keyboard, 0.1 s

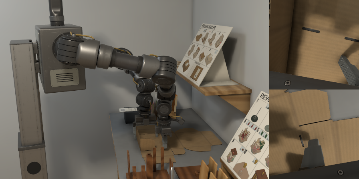R 132 674 1586, 2 100 9, 12 9 -99, 0. L 45 698 1789, 2 100 0, 99 -2 11, 110. Base. Camera 711, -1 23 97, 100 3 0

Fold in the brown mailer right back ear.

R> d14 f1 s15 k2
